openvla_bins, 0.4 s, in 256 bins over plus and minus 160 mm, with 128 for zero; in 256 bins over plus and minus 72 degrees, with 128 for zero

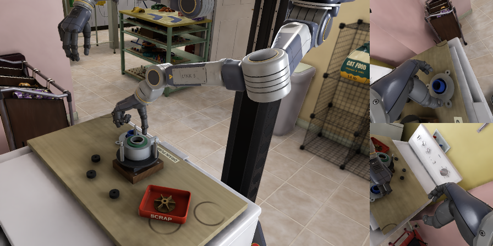R -333 -222 936, -7 87 49, -30 45 -84, 46, tips 15 17 124, 23 77 125, 6 77 125, -10 40 66, -22 39 59. L -173 13 954, -7 87 49, 89 28 -36, 81, tips 15 1 124, 24 -94 125, 6 -95 126, -10 -40 66, -21 -39 60. Base. Camera 567, 7 -87 -49

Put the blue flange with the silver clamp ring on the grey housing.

128 128 128 128 128 128 122 128 128 128 128 128 128 128 128 128 128 128 128 128 128 128 128 141 135 128 128 128 113 128 116 128 128 142 128 128 141 128 128 128 128 128 128 128 128 128 128
